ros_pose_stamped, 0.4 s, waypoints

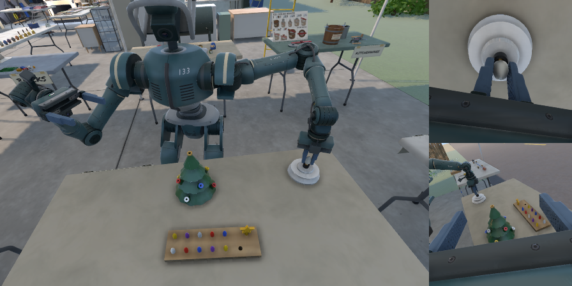R 400 -155 370, 12 98 -14, 99 -12 3, 110. L 241 555 79, -1 1 -100, 20 98 1, 21. Base. Camera 830 295 659, -74 -14 -66, -15 99 -4
right_pose: {position: {x: 0.4004, y: -0.1550, z: 0.3700}, orientation: {x: -0.557, y: -0.508, z: -0.500, w: 0.427}}
right_gripper: {position: 0.1100}
left_pose: {position: {x: 0.2412, y: 0.5552, z: 0.0793}, orientation: {x: -0.102, y: -0.995, z: -0.005, w: 0.003}}
left_gripper: {position: 0.0209}
base: {forward: 0.0000, left: 0.0000, turn_left: 0.000}

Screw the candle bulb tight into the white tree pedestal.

right_pose: {position: {x: 0.4005, y: -0.1549, z: 0.3700}, orientation: {x: -0.557, y: -0.508, z: -0.500, w: 0.427}}
left_pose: {position: {x: 0.2417, y: 0.5559, z: 0.0783}, orientation: {x: -0.396, y: -0.918, z: -0.005, w: 0.002}}
left_gripper: {position: 0.0129}
base: {forward: -0.0001, left: 0.0001, turn_left: 0.000}
